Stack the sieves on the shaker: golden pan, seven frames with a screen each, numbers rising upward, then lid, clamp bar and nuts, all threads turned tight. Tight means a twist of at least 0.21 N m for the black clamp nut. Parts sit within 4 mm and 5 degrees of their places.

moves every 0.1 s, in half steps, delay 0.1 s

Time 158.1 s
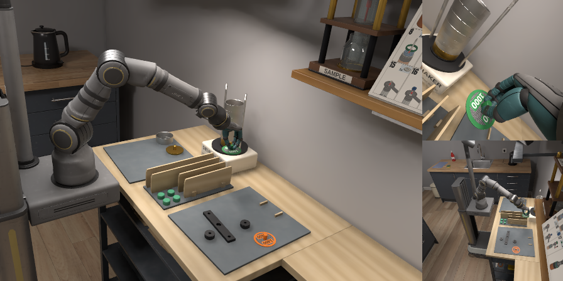C526 R537657573509599505585490552004t513530604i520548605m505544605e443585531

R485406609
R487404608500496500500
R487408608t499507498i499495498
R488412613500496500500
R494426620
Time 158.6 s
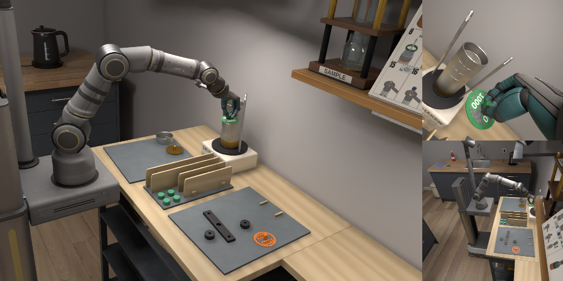C526 R534637596508600506584490554004t513530604i520548605m505544605e440583542

R504440625502496499500
R522462623
R538484610
R536506577
R526520543t499509497i499495498
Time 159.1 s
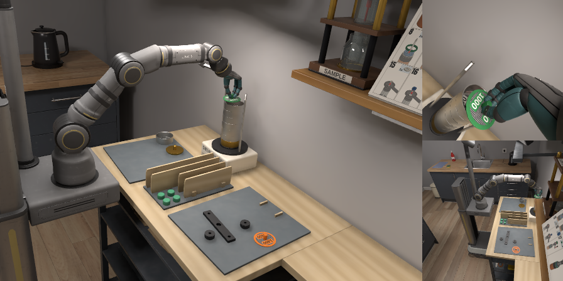C526 R537628620508600506583490555004t513530604i520548605m505544605e448592555

R514518517t499508498
Rt499507498
Ri500496499
hold
hold
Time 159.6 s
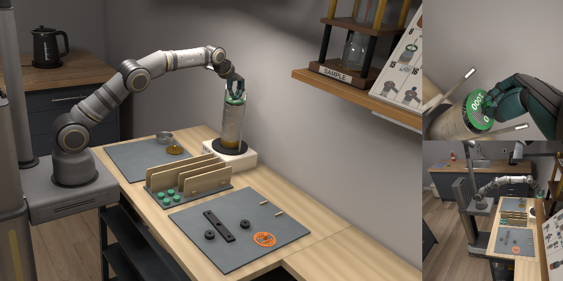C526 R539631624508599506583490555004t512530604i520548605m505544605e452598560

hold
hold
R500498497t501507498i498495498
hold
R502498496
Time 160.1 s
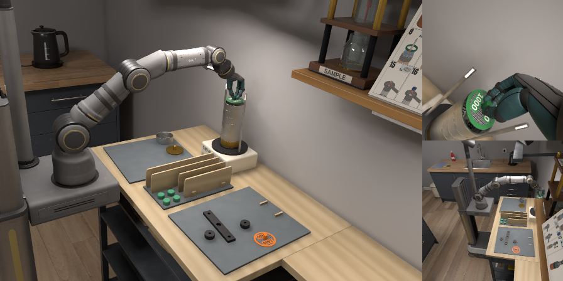C526 R540631624509599506583489555003t511530604i520548605m505544605e452598559

hold
hold
hold
R497504497
R496510495
R496518495
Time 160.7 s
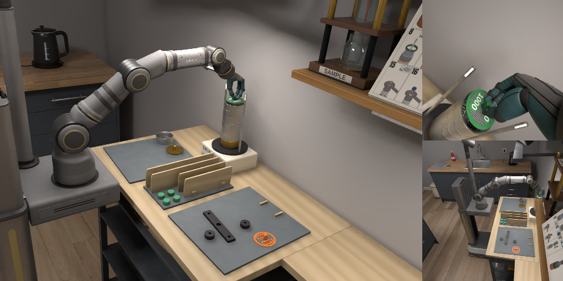C526 R540631624509599506583489555003t512530604i520548605m505544605e452598559

R500526497
R502530499
R502530499
R500526500
R500520500
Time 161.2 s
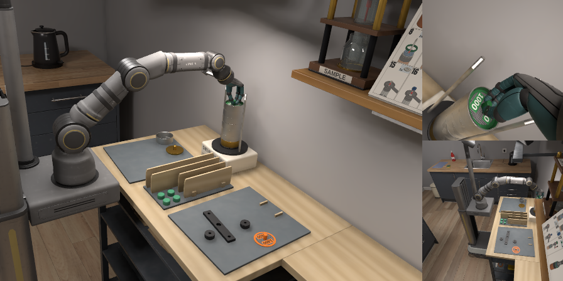C526 R539636623508599506583490555003t512530604i520548605m505544605e451596558

R501512502
Rt502507498i499494498m501498500
hold
hold
hold
hold
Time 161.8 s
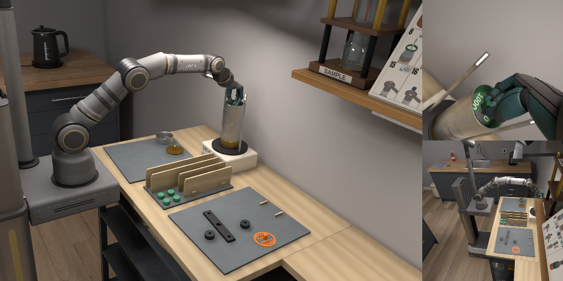C526 R539638623509599506583489555003t513530604i520548605m506543606e452597558

Rt501506498i499495498m500499499
R500498500t500502500i500498500
Rt500499500i500501500m500501500
Rt500499500i500501500m500502500
R502494499t500498499i500502499m500502500
R500488497t500498500i500502500m500503501
R500478497t500494500i500506500m500508500
R499468498t500490500i500511500m500515499
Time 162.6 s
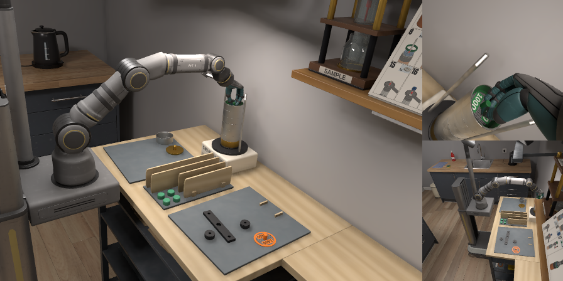C526 R539638624508599506583490555008t512527604i521550605m506546606e452597558

R500462500i500509500m500513499
R500464500t500495500
R502474499
hold
hold
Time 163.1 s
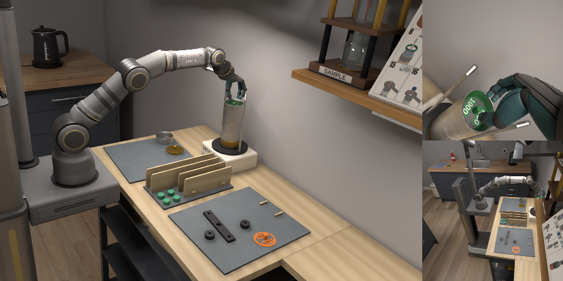C526 R539631623509599506583489555030t512518604i521561605m506561605e452597559

hold
hold
R490492498t500495500i499505500m500506500
R475486495t501489500i499511500m500511500
R443490491500502500500t501484500i500516500m500515500
R412504486500504500500t500482500i500517500m500517500
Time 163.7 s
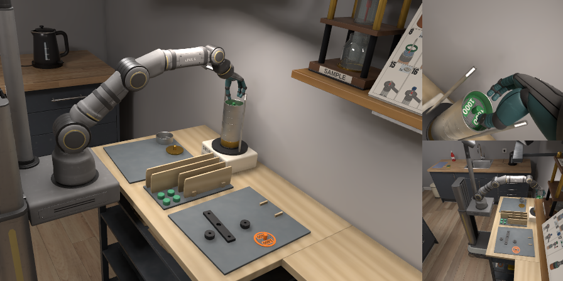C526 R538630623509599506583489555040t512513604i520566605m506566605e450596558

R387522491500506500500t500482499i500517499m500518500
R379536500t500487499i500512499m499513500
R386554520
R396568538498502501500
R408578552m500501500
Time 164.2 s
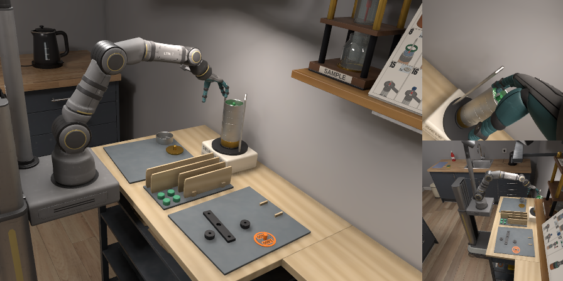C526 R517634623510599506584489553081t513491604i520589604m505589605e434582553

R413584558500500500500t500499500
R414586560
R415586561
R417586560
R418586561
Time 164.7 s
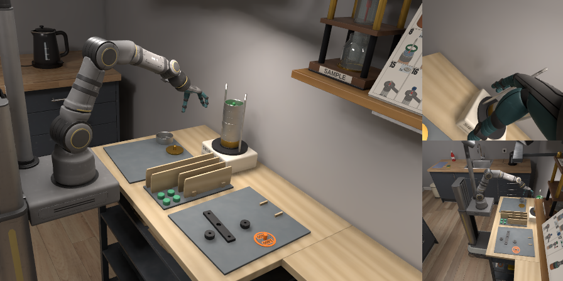C526 R498651635510599506584489553081t513489603i520588605m505589605e427581558

R417586560
R418584561e477526559
R418586558e474532562
R420586557502500499500e471538564
R426588555
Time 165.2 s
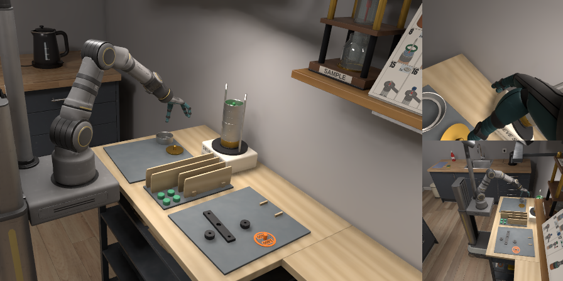C526 R481669648509599506584489553081t513489603i520588605m505589605e423586570

R432586550
R452574536
R470556520
R488534508
hold
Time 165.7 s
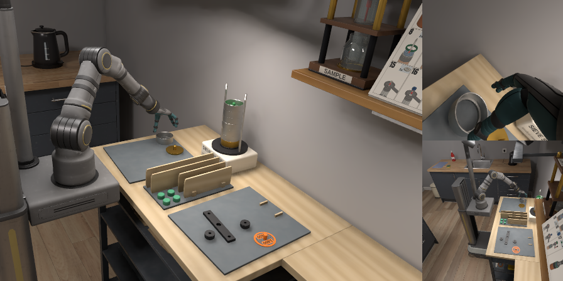C526 R468686657510599506584488553081t513489603i520588605m505589605e417595582

hold
hold
hold
R504508499
R507518499
R507532499
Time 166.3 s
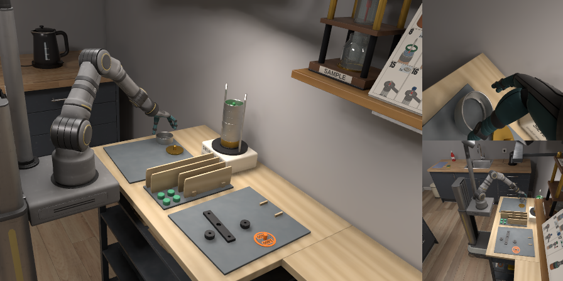C526 R468689658510599506584488553081t513489603i520588605m505589605e416596583

R504540499
R502542499
R502536499
hold
hold
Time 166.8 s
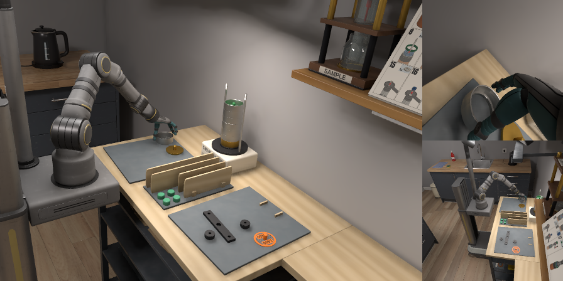C526 R468696658510599506584488553081t513489603i520588605m505589605e415601587

R502502499
hold
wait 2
Rt500506502i500495501m500495500
Ri500495501
Rt500501500i500501500m500495500
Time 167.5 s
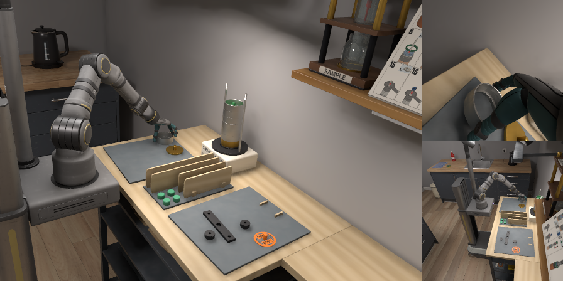C526 R469697658510599506584488553081t513490603i520587605m505588605e414601588

Rm500495500
Rm500495500
Rm500495500
Rm500495500
Rt500505501m500499500
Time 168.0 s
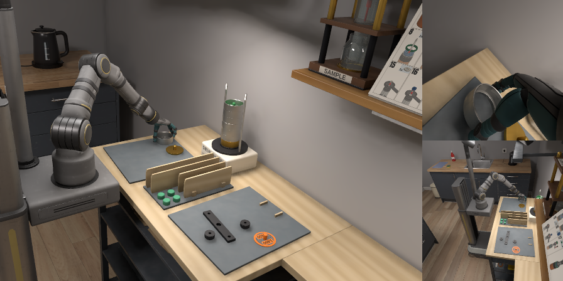C526 R469698658510599506584488553080t513491603i520587605m505580605e414602588

Rt500514503i500496501m500497500
Rt500522503i500492502m500493500
Rt500524502i499490502m500489499
Rm500488499
R502492499m500488499
R502478499
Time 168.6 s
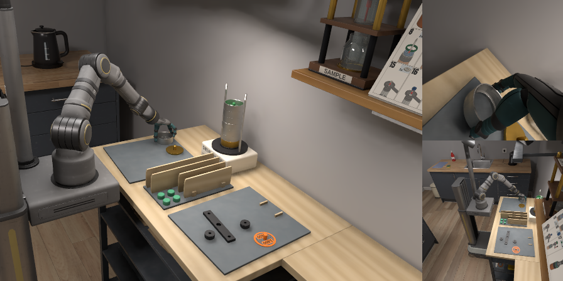C526 R469697658510599506584488553074t513496605i520584606m505580605e414601588

R506456495
R517432489
R536414475500502500500
R553404460
R570400449500502500500
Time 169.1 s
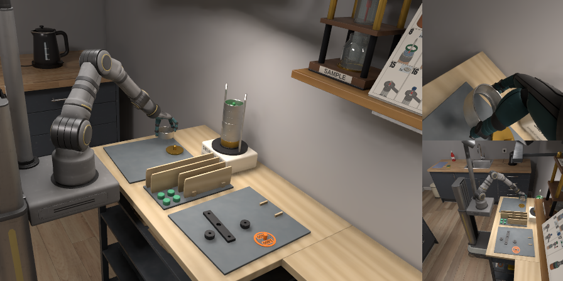C526 R471688656510599506584488552074t512496605i520584606m505579605e417596583

R577400443500502500500
R580402440500502500500
R582402439500504500500
R582402439
R583402440
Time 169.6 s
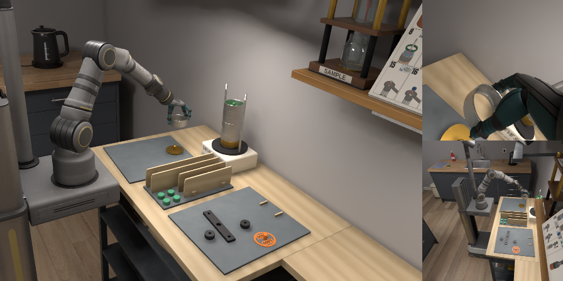C526 R486668645510599506585488551074t512496604i520584606m505579605e424586568

R583402440500502500500
R583402440500502500500
R583404440500504500500
R583404440
R584406442
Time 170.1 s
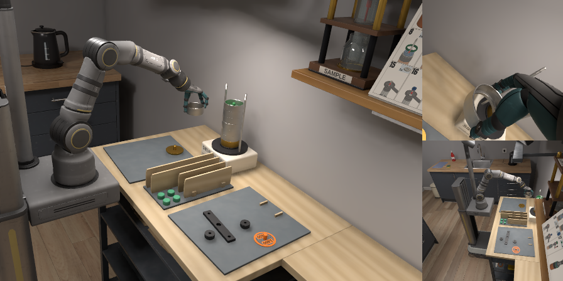C526 R503648633510599506586488549074t512496604i520584606m505579605e428582557

R590408445500502500500
R600416454
R613430470499500498500t502521502
R620452490499498498500
R619474507500496500500
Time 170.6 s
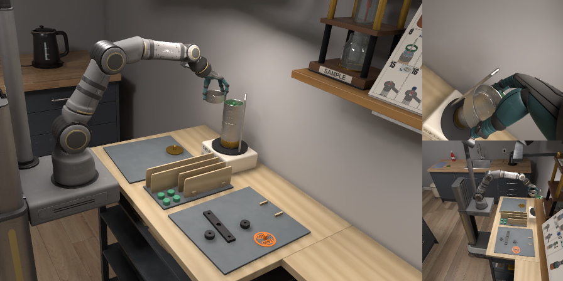C526 R522629623510599506587488548074t512496604i520584606m505579605e436584554

R597494512
R563512510
R531516505
hold
hold
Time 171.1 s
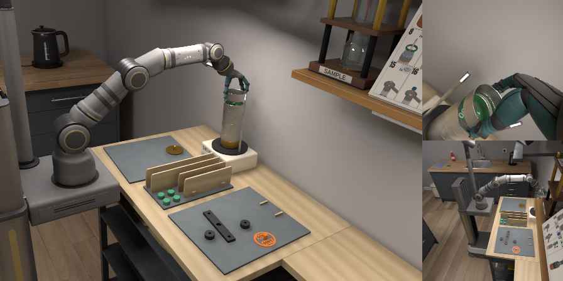C526 R540628624510599506586489550074t513495604i520584606m505579605e451597560

hold
hold
hold
R499502498
R497508497
R497514497t500521502
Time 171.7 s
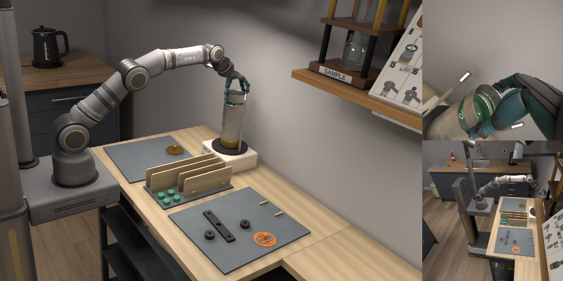C526 R540629624510599506586488550074t513495604i520584606m505579605e451597561

R500518497
R502518499
R503514500
R503508500
hold
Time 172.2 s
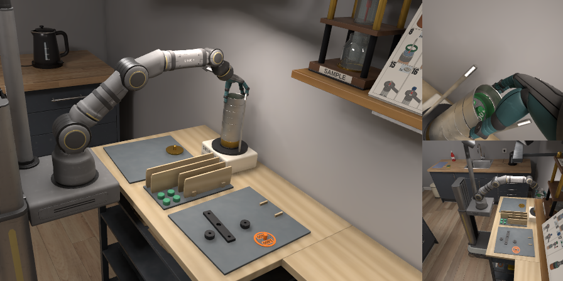C526 R540633624510599506586488549074t513495604i520583606m505579605e450597560

hold
Rt500516502i500495501m500492500
R500498500t500505501i500498500m500497500
Rt500499500i500501500m500501500
Rt500499500i500501500m500501500
Rt500499500m500502500
R502498499t500499500i500501500m500502500
R502488499t500497500i500501500m500506500
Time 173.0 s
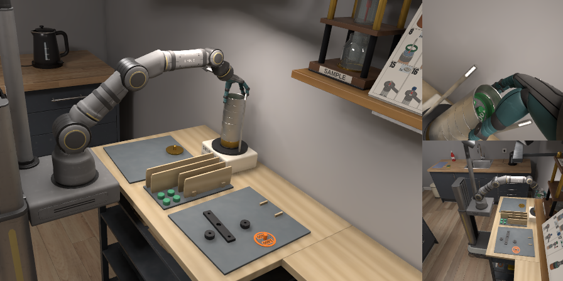C526 R540633624510599506586488549079t512491604i520585606m505581606e451597560

R502476499i500503499m500508500
R500464500i500503499
R500460500i500503499m501503500
R500470500
hold
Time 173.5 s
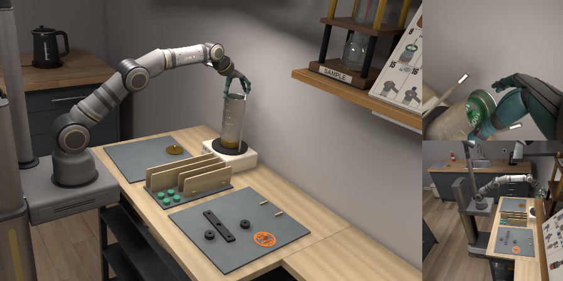C526 R540627624510599506586488549081t512489603i520588605m505589606e451598561

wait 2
R500498497
hold
R502494493t500505502i500495501m500495500
R506486482t500511502i500489501m500489500
R515486456500502500500t500511501i500487500m500489499
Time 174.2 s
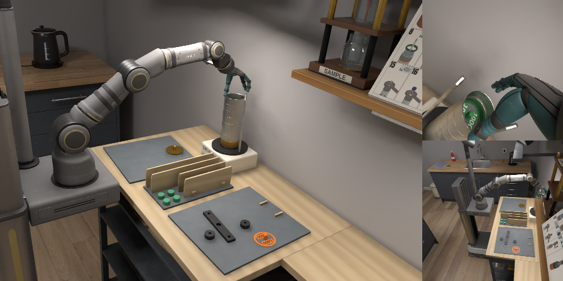C526 R540625624510599506586488550081t513491604i520585605m506586606e452598561

R526496423500506500500t500511500i500489499m500489499
R536512394500508500500t500508500i500489500m500488500
R536528378500508500500i500487500m500488500
R535542374499508498500t500503498i500494500m500488500
R530554375500508497500t500507499i500495500m500495500
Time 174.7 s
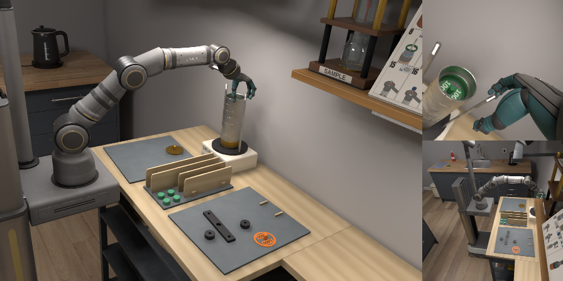C526 R546627606511599506588488546049t513505605i520565605m506567605e451594553

R526562376500508497500t500510500i500501500m500496500
R523566376500508500500t500502500i500498500
R522568377500506500500t501507499i500494499m500494499
R521568380500506500500t500503500i500497500m500499500
R521568380500506500500t500501500i500500501
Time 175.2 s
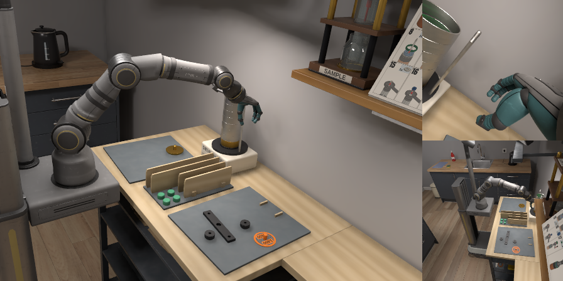C526 R551640580512599506590486541034t513514604i520561605m506560605e449589541

R521568380500508500500t500508499i500497500m500498499
R523568378500508500500t500502500i500501500m500501500
R523568378500508500500e518520438
R521568380499506498500i500502500
R521568380499506498500
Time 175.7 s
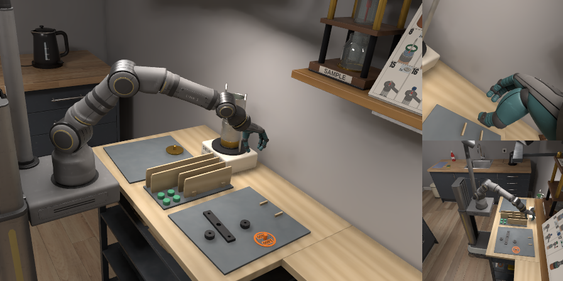C526 R555654555513599505592486537031t513518604i520561605m506561605e451591530

R521566380500506497500
R521566380502508499500
R523568378502508499500
R521568380500508500500
R523568381500506500500
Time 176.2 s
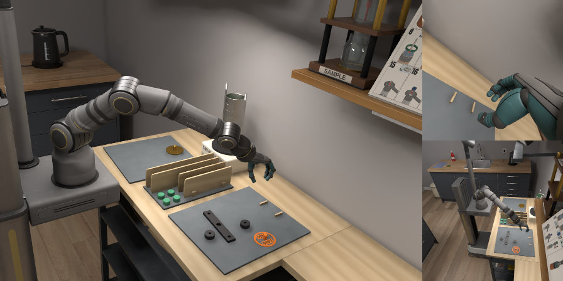C526 R560668530514599505594485532032t513517604i520561605m506561605e456599517

R521568380499506498500
R521572383499506498500
R519574389500508497500
R516572411
R511562441
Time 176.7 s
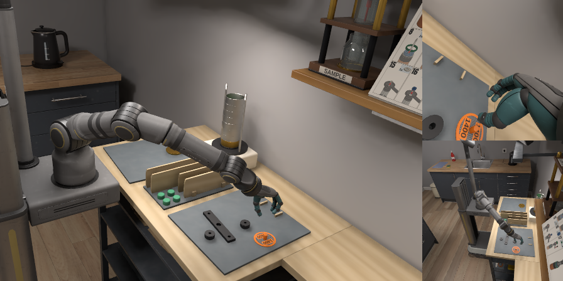C526 R564683506515599504595485528032t513517604i520561605m506561605e460613505

R505544469
hold
R500508497
R500502500
hold
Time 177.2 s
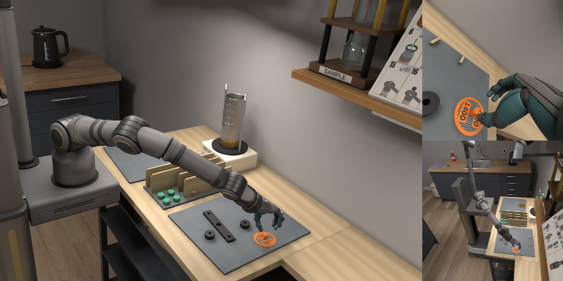C526 R565690500515599504595484527032t513517604i520561605m506561605e462622502

hold
hold
hold
R500498503
hold
R501500504
R500500503
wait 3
R498506501t500505500i500495500m500496500
R496516501500502500500
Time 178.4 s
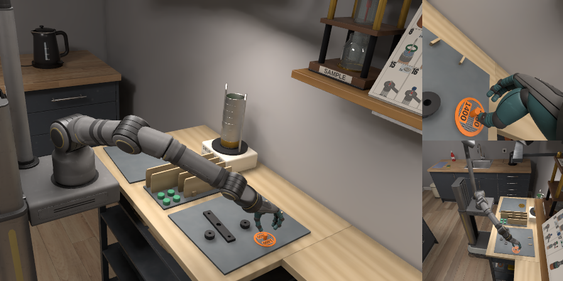C526 R565691500515599504595484527031t513517604i520561605m506561605e462622502

R496528501t500505500i500495500m500496500
R497536500t500504500i500495500m500496500
R498538501t500504500i500495500m500496500
R500532500i500495500m500496500
Rt500504500i500495500m500496500
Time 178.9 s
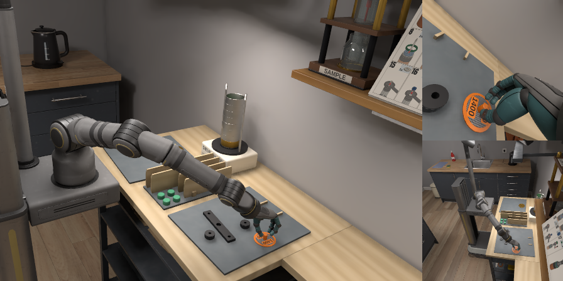C526 R565697500515599504595484526017t513524604i520553605m506555605e462624501

R500508500t500504500i500495500m500496500
Rt500504500i500495500m500496500
Rt500504500i500494500m500495500
Rt500499500i500498500m500495500
Ri500500499m500495500
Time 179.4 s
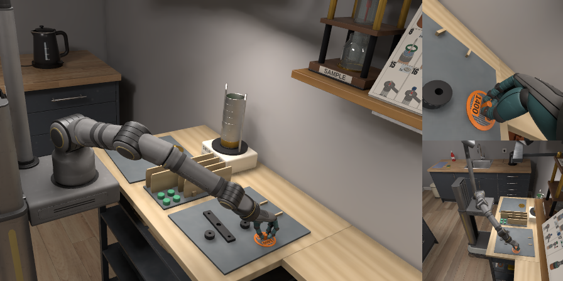C526 R565698500515599504595484526007t513528605i521547606m506548605e462626501

Rt500503499i499496499m500500499
R498498501t500509498i499495499m500500499
R500486503t501511497i499494498m499499498
R499468508m499497499
R492446531500498500500t501507498
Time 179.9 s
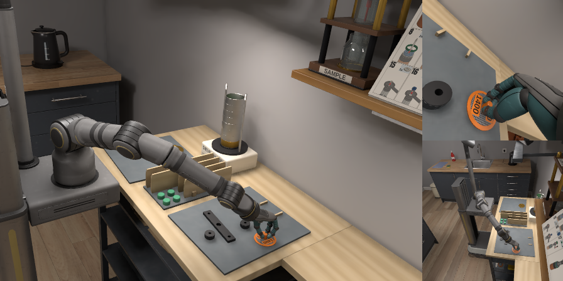C526 R564698500515599504595484526004t512530604i521545606m505548605e462625501

R482428557500496500500
R474420584500492500500
R470418601498492501500
R465420611500490503500t501509497m500496498
R465422613501490502500t502510497i498494499m500495498
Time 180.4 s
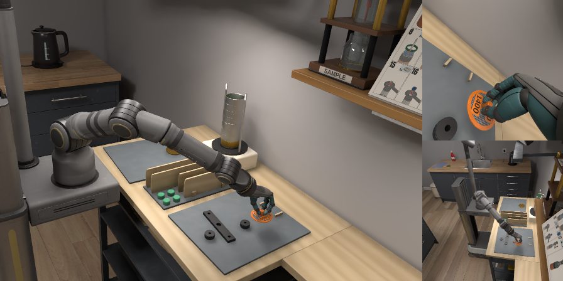C526 R560683514515599504594484530004t512530604i521545605m505547605e458611505

R463422615501490502500
R465424616500492500500i498494498
R465422616500492500500t501510497
R465424616500492500500t501509497m500496498
R465422616500490500500t501508498i499495498m500497498
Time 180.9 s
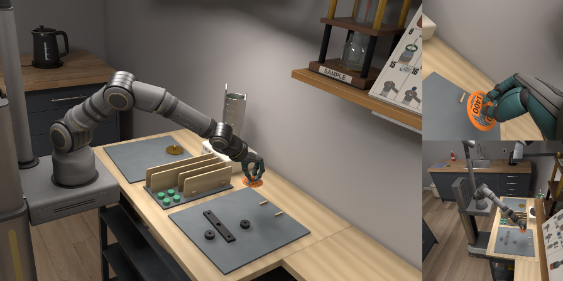C526 R553667538515599505592484535003t513530604i520545606m505547605e452595516

R466424615500490500500t501507498i499496498
R466424615501490502500
R465424616501492502500m500497499
R466422615500492500500
R465422616500492500500
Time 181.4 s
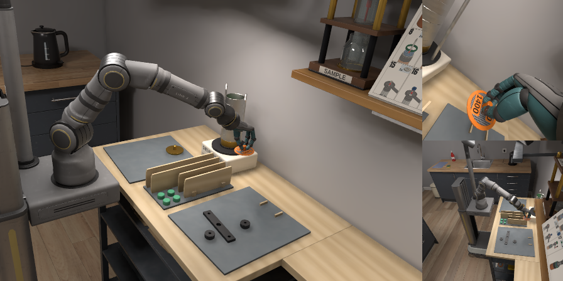C526 R546651562514599506590485541004t513530604i521545605m505547605e445586528

R466422615500490500500
R466424615500490500500
R466424615500490500500
R465424616501492502500
R468426616500492500500
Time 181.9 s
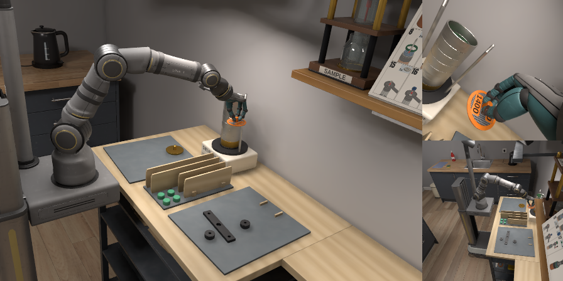C526 R539635586514599507587485547004t513530604i521545605m505547605e439582538

R469428618500492500500
R478440623500490500500
R491450626502490499500
R515470621502490499500
R535488607502492499500
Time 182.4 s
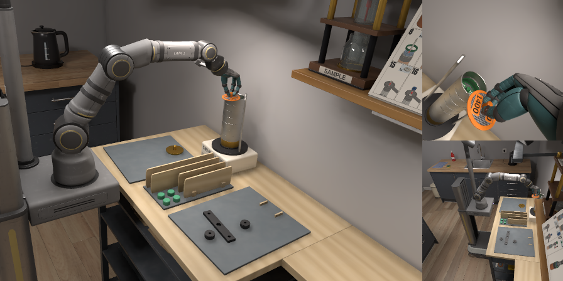C526 R534622612513599508584485553004t513530604i521545605m505547605e441585548

R536510574
R528522542t502509497i498495498m500496498
R513518515t501508497
Rt501507498i498496499
Rm500497499
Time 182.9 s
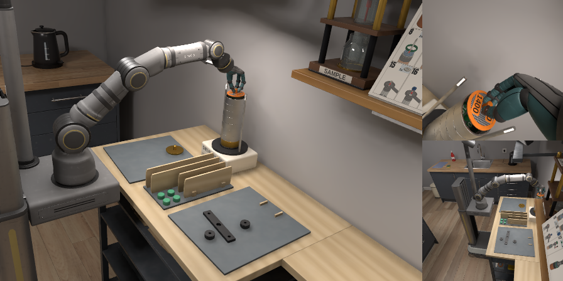C526 R539624624513599509582484555004t513530604i520545605m505547605e451596558

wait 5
R500500497
hold
hold
R502498499t501508497i499495498m500496498
hold
Rt501509497
R499502498i499495498
